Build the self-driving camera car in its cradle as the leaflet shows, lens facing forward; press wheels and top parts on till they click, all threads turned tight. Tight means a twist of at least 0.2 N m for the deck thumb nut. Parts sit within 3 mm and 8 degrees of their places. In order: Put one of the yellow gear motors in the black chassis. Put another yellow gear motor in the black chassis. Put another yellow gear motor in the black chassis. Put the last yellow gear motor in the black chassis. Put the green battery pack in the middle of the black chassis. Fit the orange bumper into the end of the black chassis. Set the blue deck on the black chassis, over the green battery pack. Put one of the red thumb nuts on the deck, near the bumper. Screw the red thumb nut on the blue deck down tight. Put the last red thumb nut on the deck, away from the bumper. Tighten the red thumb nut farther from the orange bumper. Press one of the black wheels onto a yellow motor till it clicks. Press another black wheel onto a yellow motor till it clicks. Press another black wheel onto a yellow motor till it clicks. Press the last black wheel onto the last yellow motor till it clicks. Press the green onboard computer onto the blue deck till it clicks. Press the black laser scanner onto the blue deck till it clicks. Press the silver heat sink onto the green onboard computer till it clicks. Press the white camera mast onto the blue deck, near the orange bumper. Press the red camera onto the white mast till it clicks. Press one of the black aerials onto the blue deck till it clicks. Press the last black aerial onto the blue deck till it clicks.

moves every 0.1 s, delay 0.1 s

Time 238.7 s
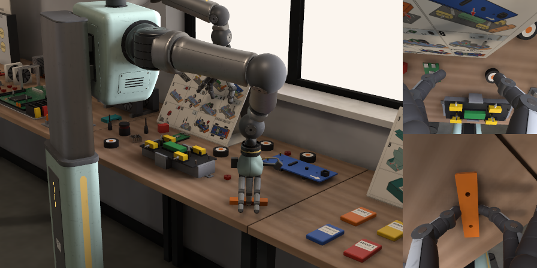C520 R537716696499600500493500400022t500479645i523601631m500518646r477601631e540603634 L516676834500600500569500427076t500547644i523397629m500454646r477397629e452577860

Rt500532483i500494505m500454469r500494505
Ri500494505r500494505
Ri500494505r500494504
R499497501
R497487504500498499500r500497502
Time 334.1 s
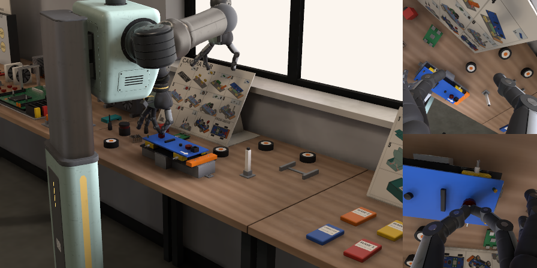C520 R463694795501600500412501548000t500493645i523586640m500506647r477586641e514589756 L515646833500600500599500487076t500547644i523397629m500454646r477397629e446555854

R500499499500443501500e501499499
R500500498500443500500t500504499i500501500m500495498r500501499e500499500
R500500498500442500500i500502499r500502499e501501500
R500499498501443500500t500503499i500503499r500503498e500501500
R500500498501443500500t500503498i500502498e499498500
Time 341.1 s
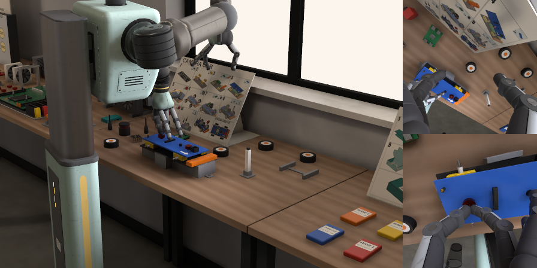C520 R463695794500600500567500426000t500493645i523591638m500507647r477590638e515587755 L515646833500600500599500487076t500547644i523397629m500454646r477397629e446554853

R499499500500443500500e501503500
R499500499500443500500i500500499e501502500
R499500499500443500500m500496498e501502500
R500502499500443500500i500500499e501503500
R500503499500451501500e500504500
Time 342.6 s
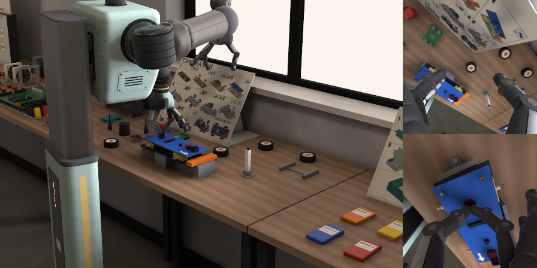C520 R463695795500600500595500532000t500494644i523587640m500507646r477587640e516592755 L515646832500600500599500487076t500547644i523397629m500454646r477397629e446554853

R500508498500559500500i500499500m500492497
R500509498500558500500e501511500
R500509498499559500500e500510500
R500509498499558500500e499505501
R500509498499558500500e499506501
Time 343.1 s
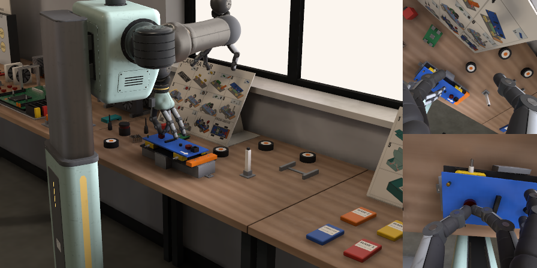C520 R463695795500600500573500432000t500494644i523586641m500507646r477587640e518598754 L515646832500600500599500487076t500547644i523397629m500454646r477397629e446554853

R499509497499558499500e498505501
R499509497500558500500e500507500
R499509498500558500500e499505501
R499509498499558500500e498508502
R498509498499559500500e498505501
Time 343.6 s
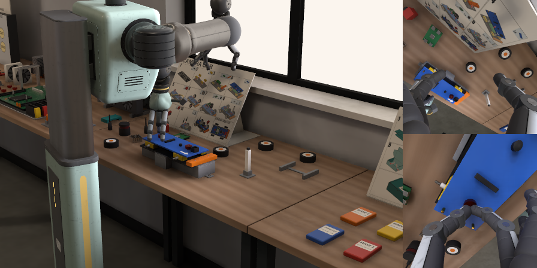C520 R463695795500600501474501403000t500494644i523586641m500508646r477587640e517598754 L515646833500600500599500487076t500547644i523397629m500454646r477397629e446554853

R498509498499559501500e500507500
R498509499500559501500e499503502
R498509499500559500500e500506499
R498510499499558500500e499508500
R499510499499558501500e500506500
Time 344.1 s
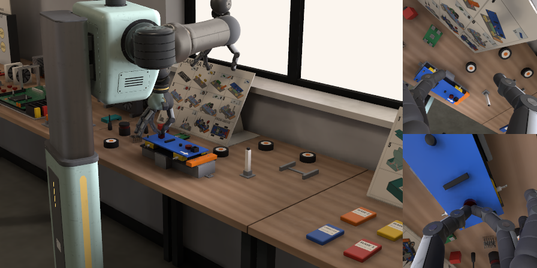C520 R463695795501600500403501478000t500494644i523586641m500507646r477587640e517598754 L515646832500600500599500487076t500547644i523397629m500454646r477397629e446554853

R499510499500558501500e500505501
R499510499500559500500e499506501
R499510498500558500500e500511500
R499510498500558501500e502507498
R499510498500558501500e502510498
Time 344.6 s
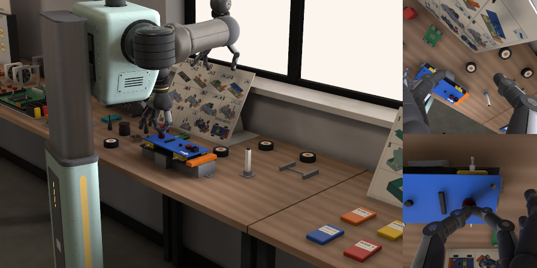C520 R463695795501600500434501575000t500495644i523586641m500507646r477587640e517599754 L515646833500600500599500487076t500547644i523397629m500454646r477397629e446555853

R499510497500558500500e500510500
R499510497500552500500e500508500
R499510498500530500500e499505501
hold
hold
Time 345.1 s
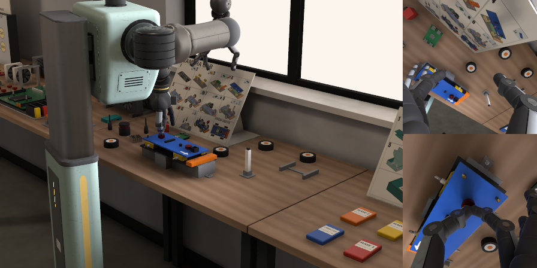C520 R463695795501600500517500598000t500495644i523586641m500507646r477587640e517599754 L515646833500600500599500487076t500547644i523397629m500454646r477397629e446555853

hold
R499502498t500502500i500501500m500493498
R499494498500499501500t500495501i500506497m500501500r500505497
R499493498502487500500t500484501i500511493m500512500r500511493
R499496497504474500500t500479500i500513490m500518500r500512491
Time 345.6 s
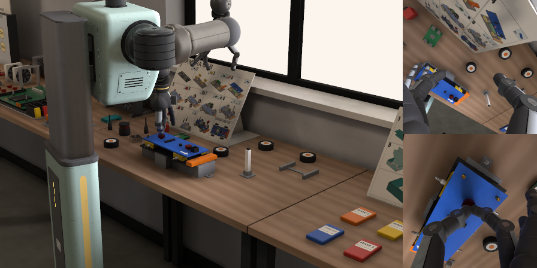C520 R463694795500600500517500598000t500493645i523589640m500508646r477588640e518599754 L515646833500600500599500487076t500547644i523397629m500454646r477397629e446555853

R499498497503468500500i500510492r500511492
R500499498501466500500e501490499
R500500499500466500500t500495500
R499500499500467500500i500501499
R499499499500467500500e498489501
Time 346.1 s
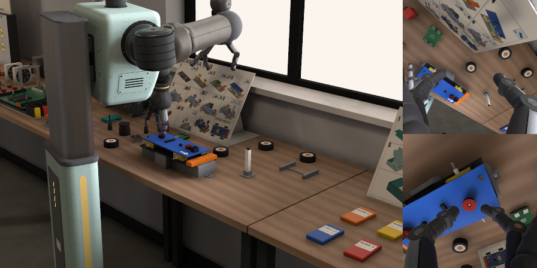C520 R463693795499600503461497592034t500473645i523602630m500525647r477602629e518594753 L515646833500600500599500487076t500547644i523397629m500454646r477397629e446555853

R500500498500467500500
R500500499500466500500
R499500499500469500500
R499505499500481501500
R500510499500494500500
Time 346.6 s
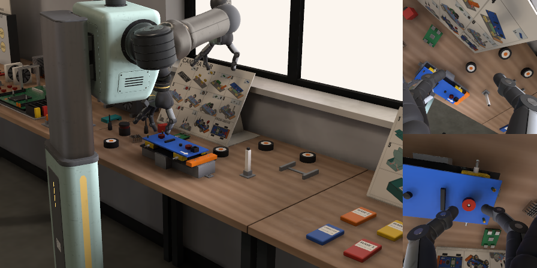C520 R463694795498600502414497551035t500473645i523602629m500526647r477602630e517588754 L515646833500600500599500487076t500547644i523397629m500454646r477397629e446555853

R500509499500499500500
R500507498r500501499
R500504498
hold
hold
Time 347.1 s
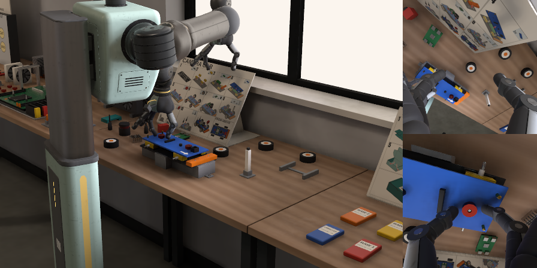C520 R463698795497600501411497546035t500473645i523602629m500526647r477602630e516591754 L515646833500600500599500487076t500547644i523397629m500454646r477397629e446555853

R499499499501512500500t500502500m500498500e502500499
R499499499501522500500t500505500m500495500e506510497
R500499499501517500500e507516496
R500499499500507500500t500505500m500495500
R499499499500501500500t500505500m500495500e501507499
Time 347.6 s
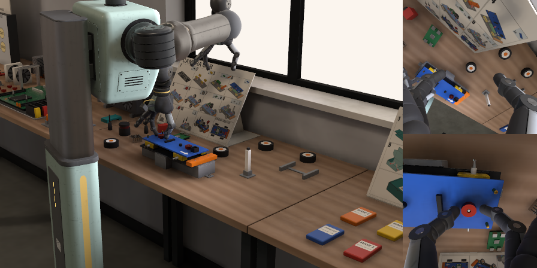C520 R463698795497600503423496564029t500476645i523602629m500522647r477601630e518594754 L515646833500600500599500487076t500547644i523397629m500454646r477397629e446554853

Rt500505500m500495500e502504500
Rt500499500m500495500
Rt500506498m500492497r500501499
Rt500519492i500496504m500474487r500498501
R500500499500501500500t500531485i500494505m500460475r500495504
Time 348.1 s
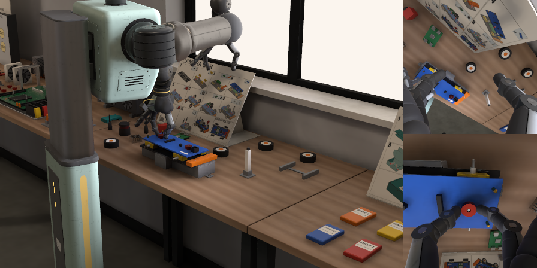C520 R463698795497600503424496565022t500478645i523602629m500517647r477601630e518596753 L515646833500600500599500487076t500547644i523397629m500454646r477397629e446554853

R500500499500511500500t500534482i500494505m500456470r500494505
R499499499500521500500i500494505r500495504
R499499498500526500500t500531483i500494505r500496503e501503499
R497499497500527500500i500493505 L499499498
R496498497500527500500r500497502
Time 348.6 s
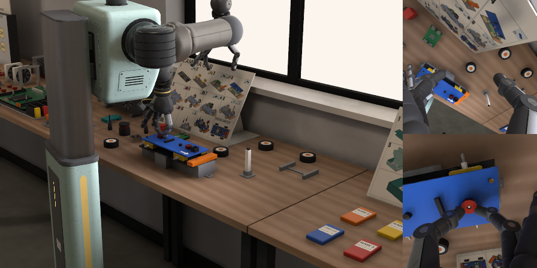C520 R464698795498600503443496582013t500483643i523595636m500514645r477592638e519597753 L516646833500600500599500487076t500547644i523397629m500454646r477397629e446554853

R495498497500527501500e501505499
R495499498500527501500i500496502
R490499497500526502500t500526486i500496502m500464474r500499501
R488500497500526502500t500521489i500496503m500469478r500498501
R487500498500525501500i500495503r500499500
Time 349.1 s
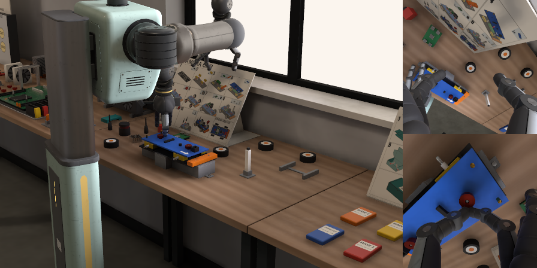C520 R466697795501600504491496600000t500492639i523586641m500503641r477589640e520600753 L516646833500600500599500487076t500547644i523397629m500454646r477397629e446554853

R487500499500516501500t500489505i500517487m500507505r500514489
Rm500504505
Rm500502504r500515488
Rm500498502
Rt500496503i500502498m500498499
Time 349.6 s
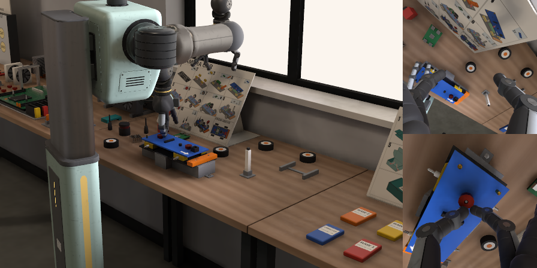C520 R466697795503600503515496599001t500489641i523601631m500508646r477600632e519602753 L516646832500600500599500487076t500547644i523397629m500454646r477397629e446554853

R491501499501501502500t500493503m500503499r500503497
R494500499501501501500t500488503m500512500
Rt500484503m500518500r500504496
R495501499t500484503
Rt500486502m500509500
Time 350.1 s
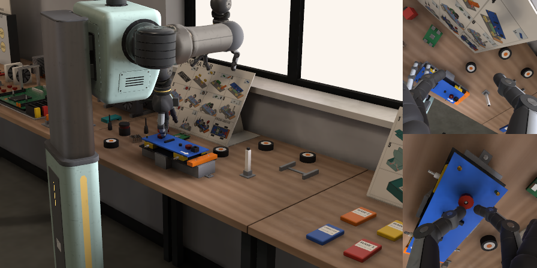C520 R465697795502600504516496599016t500483643i523602629m500517647r477600632e519602753 L515646833500600500599500487076t500547644i523397629m500454646r477397629e446554853

hold
R501498498t500498500
R500498498500499500500t500501500
R496497499
R493495499500500501500
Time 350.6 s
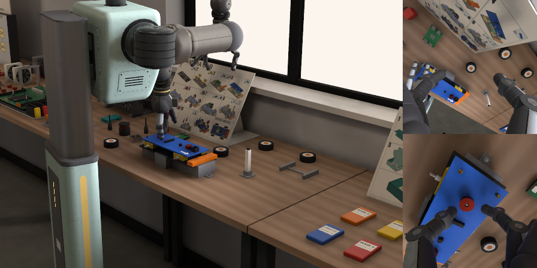C520 R465697795502600504515496599037t500471645i523602629m500525646r477600631e519602753 L515646833500600500599500487076t500547644i523397629m500454646r477397629e446554853

R495491499t500501500e499491501
R499489499500496501500e500481500 Le502501499
R500493499501476500500e499476501
R500498498501456500500e499480500
R499498499500447500500e501491499
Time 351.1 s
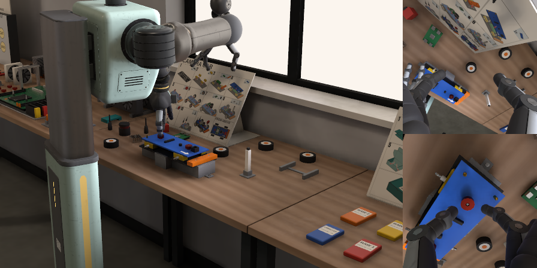C520 R463694795500600504499496600036t500472645i523603629m500525646r477600631e518595753 L515646833500600500599500487076t500547644i523397629m500454646r477397629e446554853

R499500498500449500500
R500504499500469500500
R500509499500489500500
R499510499
R500508499
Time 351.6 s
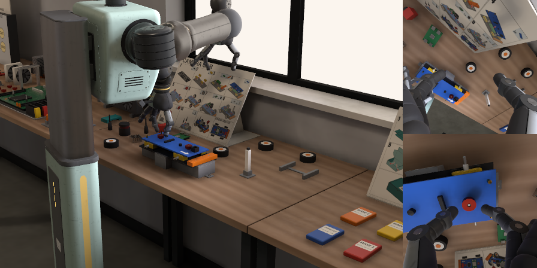C520 R463695795498600503436496577036t500472645i523603629m500525646r477600631e518593754 L515646833500600500599500487076t500547644i523397629m500454646r477397629e446554853

hold
hold
hold
hold
R498500497500506500500t500502500m500499500r500503498
R497500496500510500500t500505500m500495500
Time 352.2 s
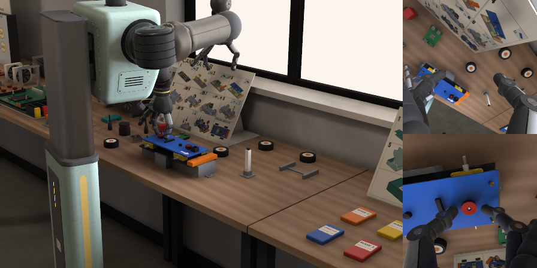C520 R463698795498600503436496577036t500472645i523603629m500525646r477600631e518594754 L515646833500600500599500487076t500547644i523397629m500454646r477397629e446554853

R498499497500507500500t500505500
R499499498500503500500t500505500m500495500
Rt500505500m500495500
Rt500505500m500495500
Rt500505500m500495500
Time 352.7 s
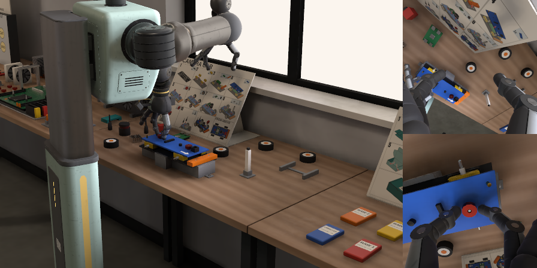C520 R462698794498600503445496583024t500478645i523603629m500520646r477602629e518596754 L515646833500600500599500487076t500547644i523397629m500454646r477397629e446554853

Rt500506498i500499501m500491497r500499501
Rt500518492i500497503m500472486r500495504
R500500499500501500500t500529484i500494505m500458473r500494505
R500499499500511500500t500532482i500494505m500455469r500494505
R500499499500522500500t500529485i500494505m500458473r500494505
R503499500501527499500i500494505r500494505e501503500
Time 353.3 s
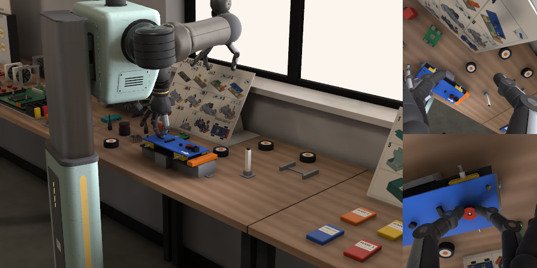C520 R461698794498600503450496587013t500483643i523598633m500514645r477597634e518596754 L515646833500600500599500487076t500547644i523397629m500454646r477397629e446554853

R504499501501528499500t500528485i500493505m500459472r500493505
R505499501500528499500i500493504r500493504
R510502499499526499500t500521488i500493504m500464474r500496502
R511502499500516499500i500493504r500495503
R511502498500507498500i500493504r500493504
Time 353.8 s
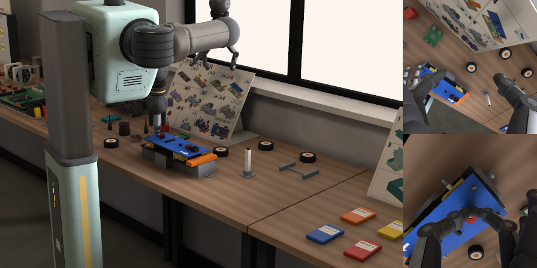C520 R459697794498600504497496600000t500493640i523588640m500507643r477587640e518600754 L515646833500600500599500487076t500547644i523397629m500454646r477397629e446554853

Ri500493503
hold
R511502498t500519489m500466474r500499500
R508501498500501498500t500511494i500505498m500476484r500505497
R505500498500501499500t500494502i500516491m500499498r500513492
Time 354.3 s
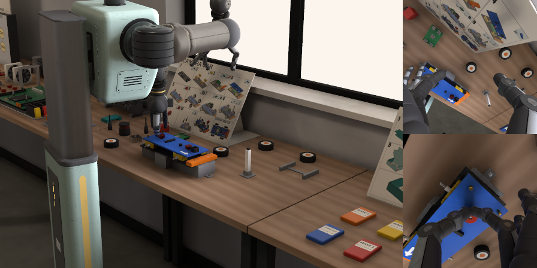C520 R459697795498600504502496600000t500493640i523579644m500506643r477581644e518600754 L515646833500600500599500487076t500547644i523397629m500454646r477397629e447554853

Rt500481505i500519488m500517503r500517489
R505500498t500479505i500515489m500521503r500513491
R503500498t500479505i500510492m500522504r500511492
R500499499t500488502m500514502
R502497499500500499500t500496501m500503501
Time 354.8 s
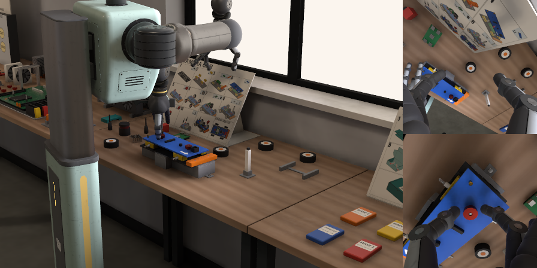C520 R461697794499600504503496600036t500473645i523600631m500527647r477600631e518600753 L516646832500600500599500487076t500547644i523397629m500454646r477397629e447554853

R505494498m500498500
R504491498500500499500t500501500
R501489498500496499500
R499492498500480500500m500498500
R499497498500463500500
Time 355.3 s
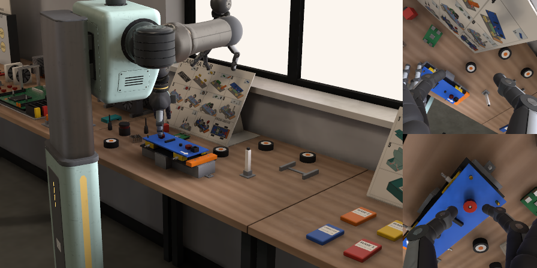C520 R462693794500600504497496600038t500471645i523602629m500527647r477602629e519598753 L515646833500600500599500487076t500547644i523397629m500454646r477397629e446554853

R500499499500454500500e500486500
R500500499500456500500
R499504499501473500500
R500509498
R500510498500499500500
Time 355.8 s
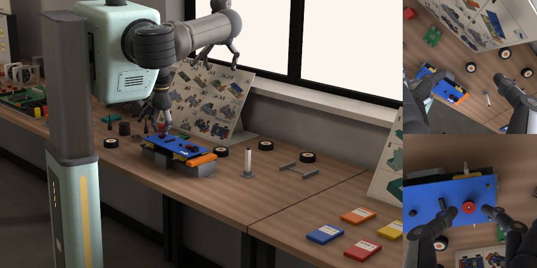C520 R462695794498600503436496577037t500471645i523602629m500526647r477602629e518593753 L515646833500600500599500487076t500547644i523397629m500454646r477397629e446554853

R500508499
hold
hold
hold
hold
R501500500500507500500t500502500m500497500
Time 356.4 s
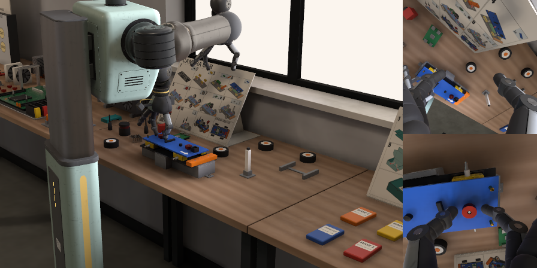C520 R462698794498600503436496577037t500471645i523602629m500526647r477602629e518595754 L515646833500600500599500487076t500547644i523397629m500454646r477397629e446554853

R502500501500513500500t500506500m500494500
R502499500500510500500
Rt500506500m500494500
Rt500506500m500494500
Rt500506500m500494500
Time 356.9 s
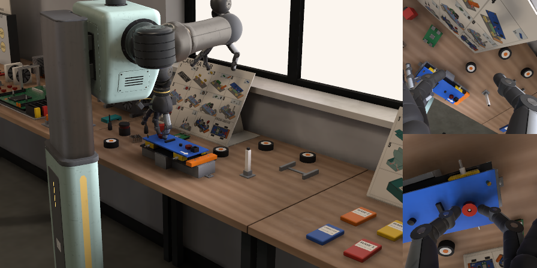C520 R463698795498600503447496585024t500478645i523602629m500519647r477602629e519596753 L515646833500600500599500487076t500547644i523397629m500454646r477397629e446554853

Rt500501499m500497499
Rt500513495i500498502m500479491r500497502
Rt500525488i500495504m500463478r500494505
R500500499500502500500t500533482i500494505m500453467r500494505
R499499499500511500500i500494505r500494505
R499499499500521500500t500530484i500494505m500457471r500494505e500503500
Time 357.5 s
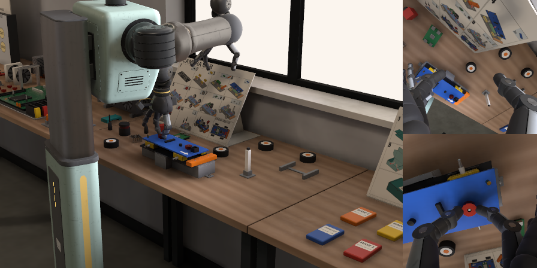C520 R463698795498600503450496586015t500482644i523597633m500515646r477597634e518596753 L515646833500600500599500487076t500547644i523397629m500454646r477397629e446554853

R497499497500526500500t500522489i500493505m500467481r500493505
R495499497501527500500t500525487i500493504m500464477r500493504
R490499496500527502500t500523487i500493504m500468477r500494504
R489499497500525502500t500523487i500493504m500467476r500494504
R488499499500516501500t500524487i500493504m500470479r500494504
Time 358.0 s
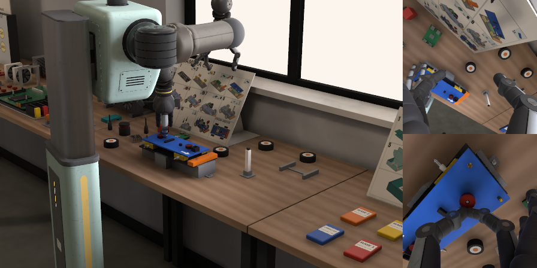C520 R466698795501600504497496600000t500489641i523587640m500501640r477588641e520599753 L516646832500600500599500487076t500547644i523397629m500454646r477397629e446554853

Ri500493504m500470478r500497501
Rt500494504i500519487m500508506r500518486
Rt500497504m500506506
R489500500t500493503i500513491m500515505r500513491
R491501500501500502500t500491502i500506495m500521505r500506495
